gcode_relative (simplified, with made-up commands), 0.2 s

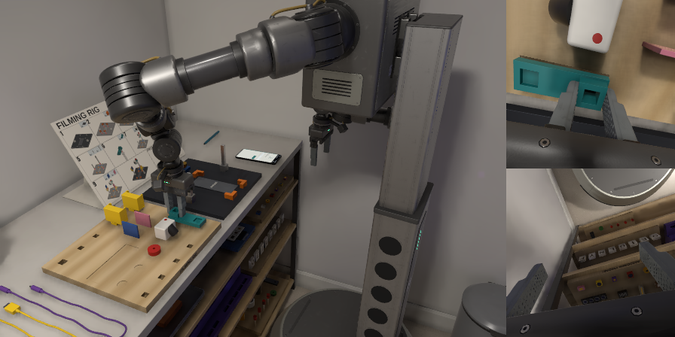R 226 -222 26, 0 0 -100, 0 100 0, 110. L 435 336 47, 0 0 -100, 99 11 0, 29. Base. Camera -258 1043 703, 46 -75 -48, -86 -51 -2

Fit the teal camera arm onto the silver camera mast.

T2 G91 G1 X3.0 Y-3.7 Z30.3 A0.0 B0.0 C0.0 S0.2
